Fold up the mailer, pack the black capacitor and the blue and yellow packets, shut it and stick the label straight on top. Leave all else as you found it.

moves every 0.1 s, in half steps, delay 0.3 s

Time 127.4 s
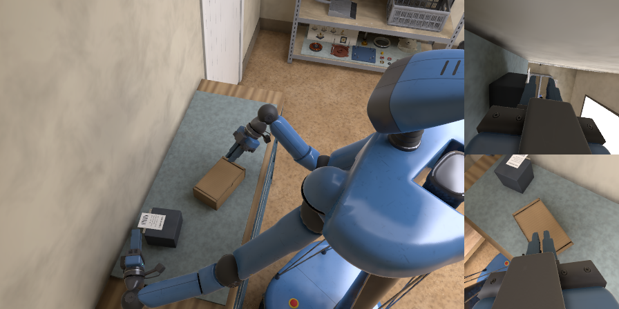C550 R495788485440573468450497587010e588796481 L413801414492496600502400496024e492783374

L502502547
L500500533
L501500517
hold
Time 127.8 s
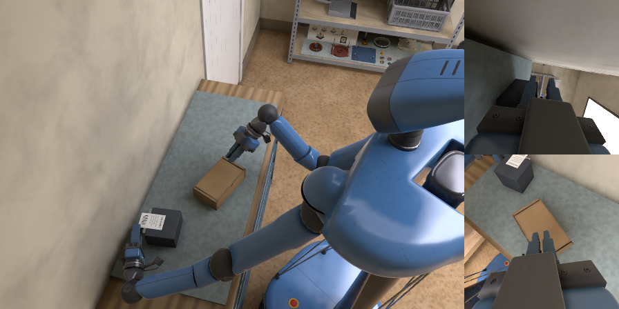C550 R495788486440573468450497587010e588796481 L412807426492500600500400500023e493784379

L501498504
hold
hold
hold
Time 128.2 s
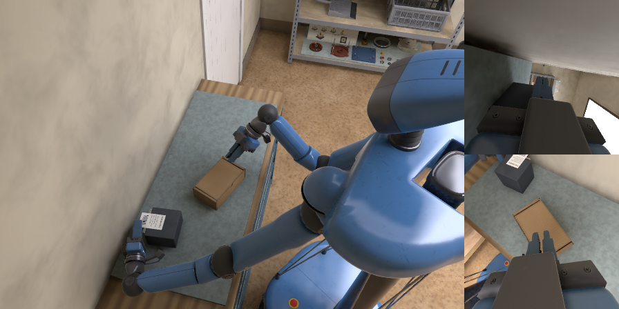C550 R495788485440573468450497587010e588796481 L412807428492500600500400500000e493785380

L500496500
L500492497
L500488497
L502482499
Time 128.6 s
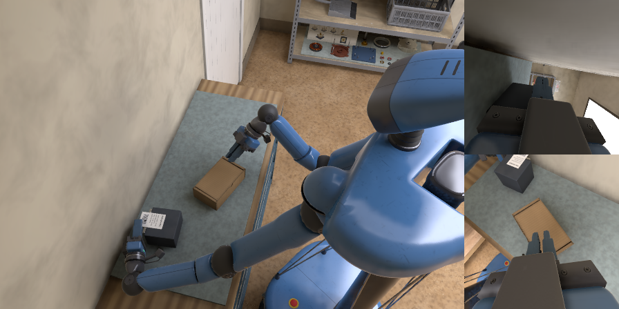C550 R495788486440573468450497587010e588796482 L412806429492500600500400500000e493785380

L504476499
L507468499
L507462499
L509460498
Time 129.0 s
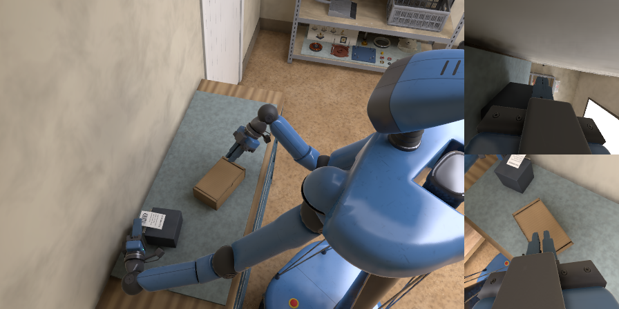C550 R495788486440573468450497587010e588796481 L412804429492500600500400500000e495787380

L507470499
L504486499
hold
hold
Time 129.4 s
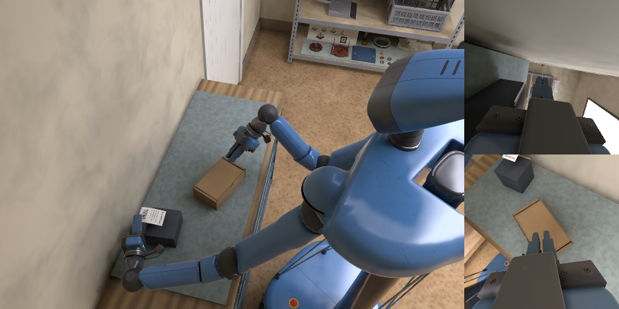C550 R495788486440573468450497587010e588796481 L414796429492500600500400500000e498790381

L501500502499498498500
L511502507492496496500
L521506514482492494500
L533510522473486488500
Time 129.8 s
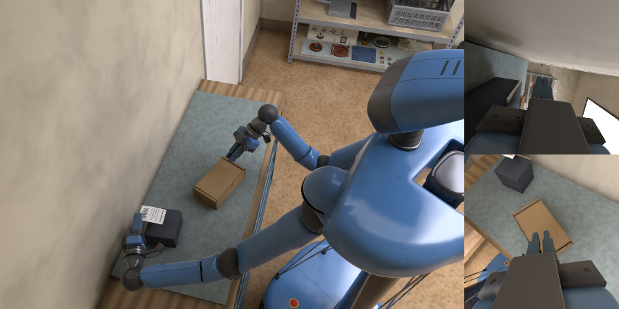C550 R495788486440573468450497587010e588796481 L414795429491500600499400500000e499790381

L545512528466482483500
L552514530464478483500
L555512531459474484500
L558508531458472485500
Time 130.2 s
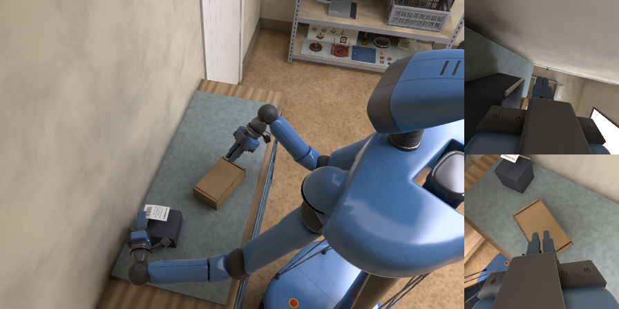C550 R495788485440573468450497587010e588796481 L420797432484517597491402516000e510799384

L563506532460470488500
L566502529463466491500
L568496528465464497500
L568488528469464506500
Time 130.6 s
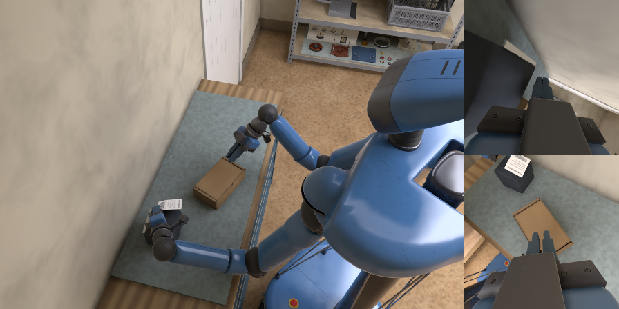C550 R495788486440573468450497587010e588796481 L432800439470548582474413541000e524806390

L567484526476464514500
L567482526486464524500
L565484530496468531500
L561490536507474535500
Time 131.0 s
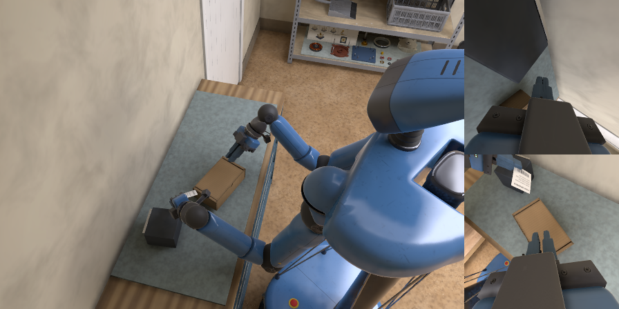C550 R495788486440573468450497587010e588796481 L447798446449565557461424552000e539811396

L557494537514480537500
L551498536518484536500
L548502536522488534500
L546504535522492534500
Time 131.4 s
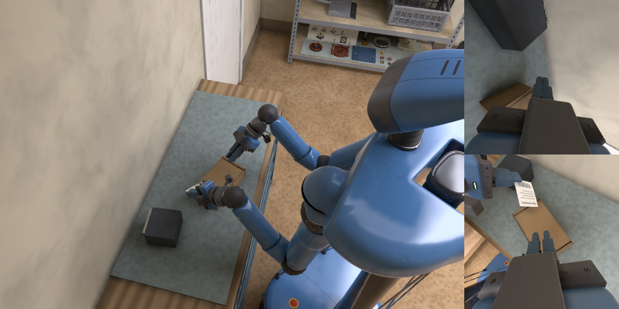C550 R495788486440573468450497587010e588796481 L461795454424550542468416544000e559813388

L542504533523494533500
L538504532524494530500
L535504528521496527500
L529504523517498522500
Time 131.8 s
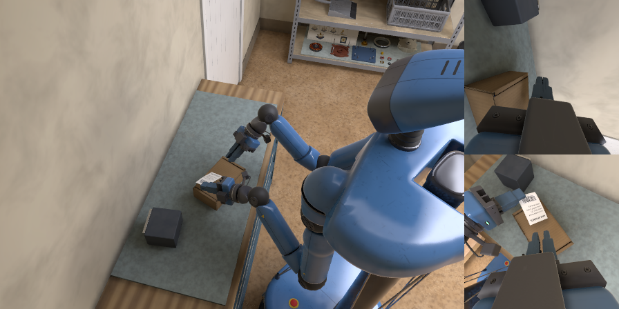C550 R495788486440573468450497587010e588796481 L472796462411522540489405528000e567812376

L521502517512498516500
L510500510507500509500
hold
L499498498
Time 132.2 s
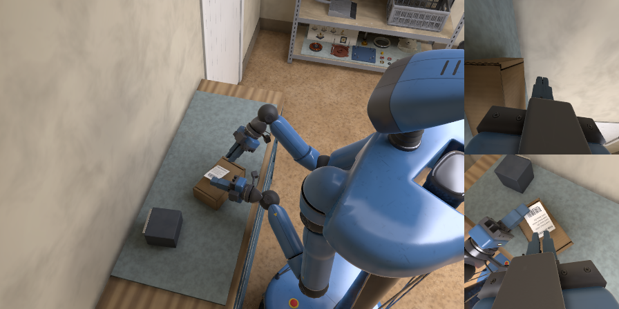C550 R495788486440573468450497587010e588796481 L479797468408500540507401515000e565811373

hold
R500502500
R496510498 L502506499
R490522497 L502514499
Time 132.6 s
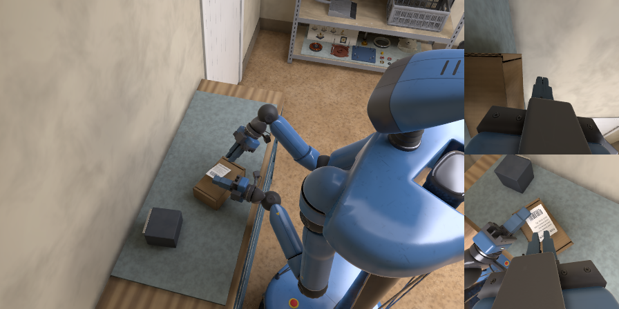C550 R495788486440573468450497587010e588796481 L480797468408496540509401512000e565811373

R485536497500502500500 L500520497
R479544496 L500522497
R481544495 L500518497
R483542495 L500514500
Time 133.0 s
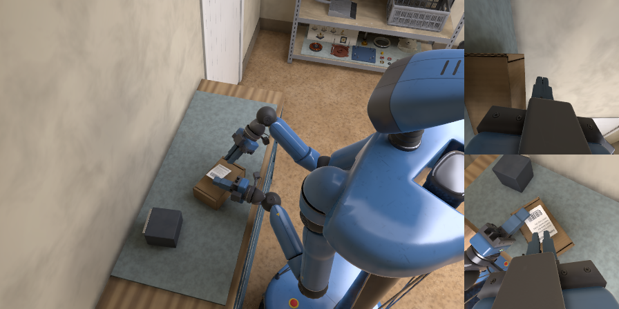C550 R493793485440573468451497587010e589797480 L480800468408496540509401512000e566811372

R488538497500502500500 L500508500
R494534499
R497530500
R498524501 L502498499500498500511
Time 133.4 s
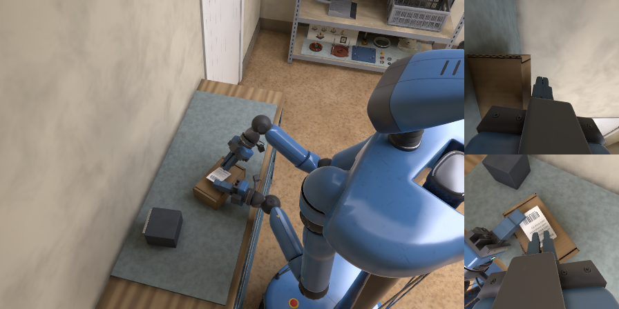C550 R489802484439573469451497587010e590798479 L480803468408496540509401512000e566811372

R500518500 L500496500
R501516502
R501516502
R500518503
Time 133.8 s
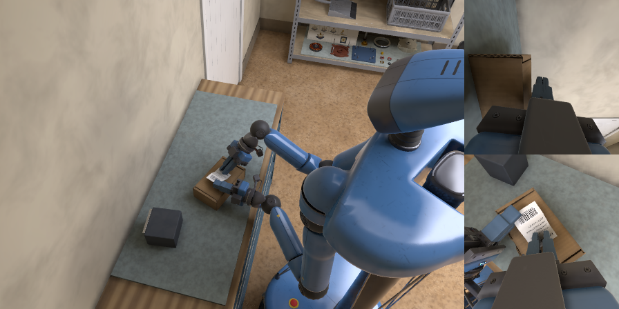C550 R489807484439573469452497588010e592799478 L481803468408496539509401513003e565811372

L499500498
L498500494
L496498482
R498516501 L496496472
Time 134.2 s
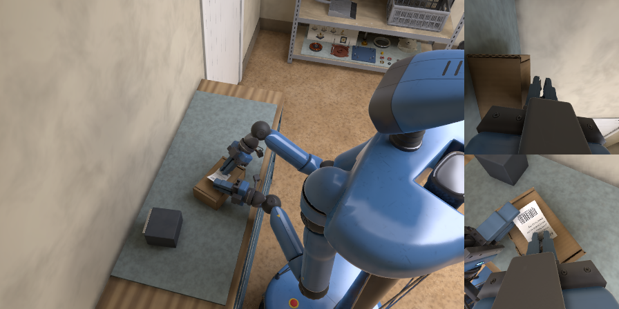C550 R489807484438572469452496588010e593799478 L481802467408496539509401512011e566811372

R498502501 L496488462
R498490497 L495480458499500498529
R486486483 L497468457
R479490470 L499460457500500500540
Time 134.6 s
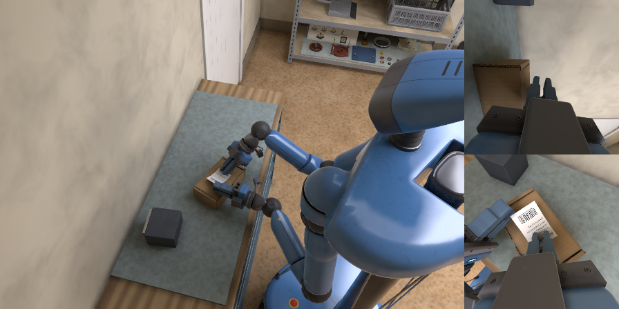C550 R489807484439573469452497588010e592799478 L480801461408496539509401512011e569810367

R484512477 L500466464501500502540
R493526491 L499476476500500503540
R499520498 L498488491498500501533
R500516500
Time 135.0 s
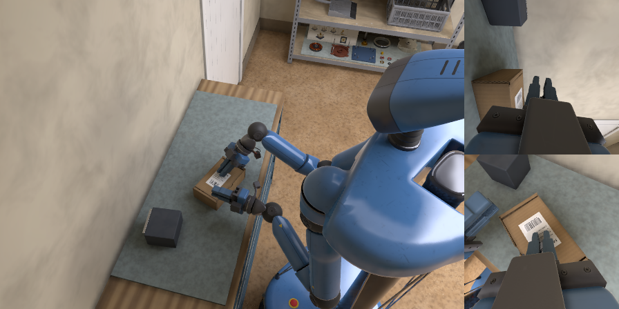C550 R485807480439573469452497588010e590798477 L480794453408497539509401513027e574807362

R499502498
R498490494
R489486483
R482492474 L502498499
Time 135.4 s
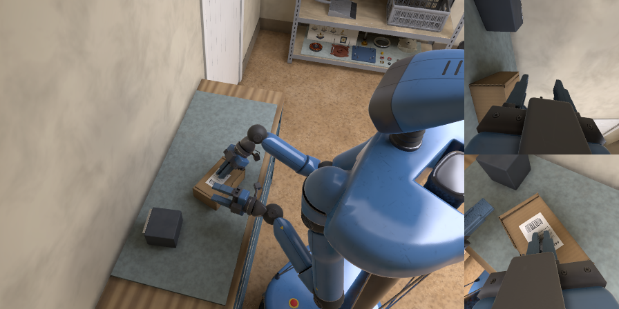C550 R485807479439573469452497588010e590798476 L480792451408497539509401513060e575807361

R485510478
R493526491
R497522500
R501514502
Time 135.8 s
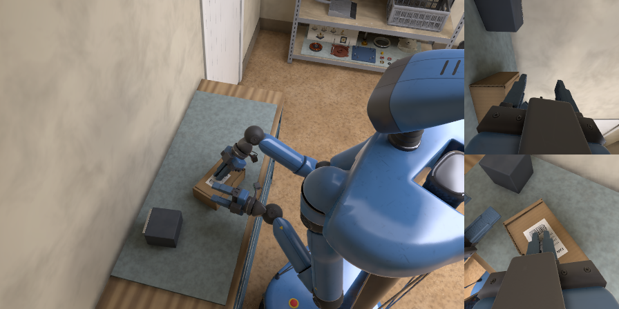C550 R482807475439573469452497588010e588797475 L480792451408497539509401513060e575807361

R500502500
R499488496
R490486485
R482492474
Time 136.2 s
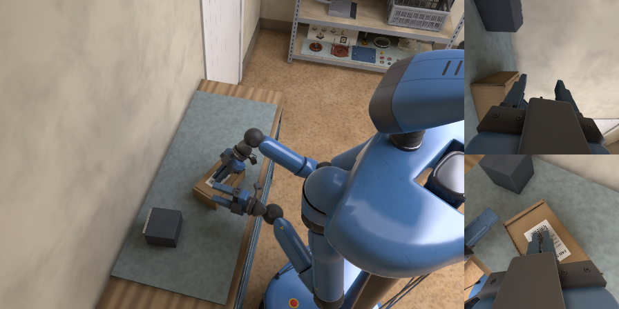C550 R482807475439573469452497588010e588797475 L480792451408497539509401513060e575807361

R485512478
R493526491
R497522500
R498514501
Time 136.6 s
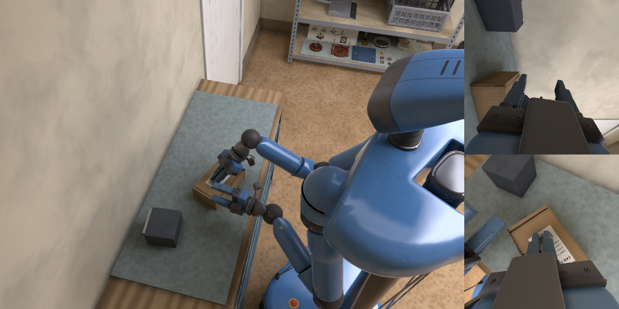C550 R479807471439573469452497588010e586796473 L480792451408497539509401513060e575807361

R498500501
R501480502500500497530
R513444507
R531412514500500500540
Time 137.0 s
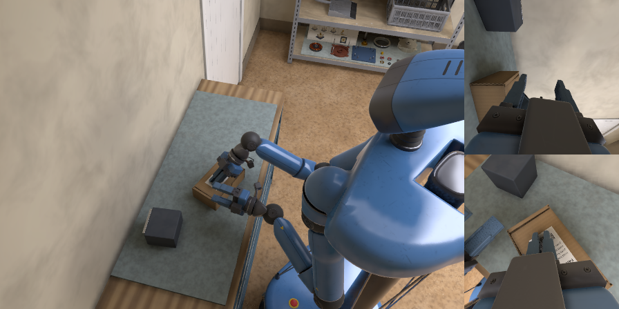C550 R479807470439573469452497588010e586796473 L480792451408497539509401513060e575807361

R543386519500500500540
R545380521500500500540
R527422515500500500529
R509474505
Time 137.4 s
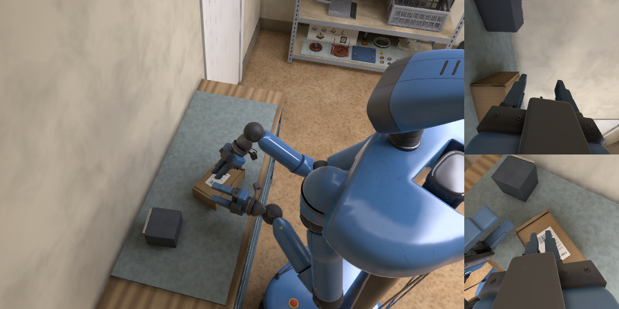C550 R484790473439573469452497588031e583794475 L480792451408497539509401513060e575807361

hold
hold
hold
hold
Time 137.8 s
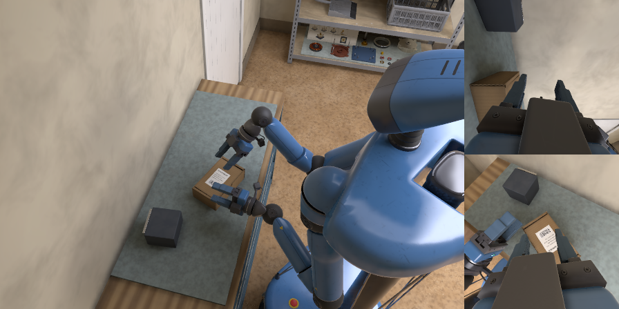C550 R488780475439573469452497588060e581791477 L480792451408497539509401513060e575807361

hold
hold
hold
hold
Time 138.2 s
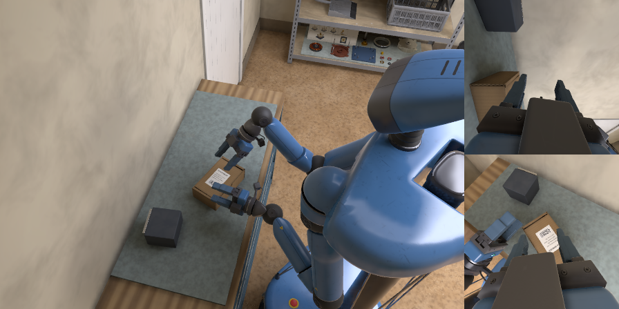C550 R488780475439573469452497588060e581791477 L480792451408497539509401513060e575807361

hold
hold
hold
hold
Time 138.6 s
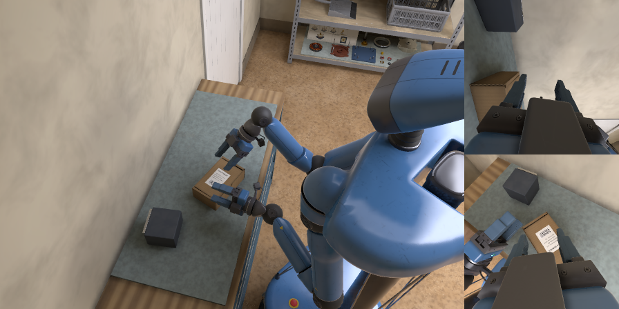C550 R488780475439573469452497588060e581791477 L480792451408497539509401513060e575807361

done
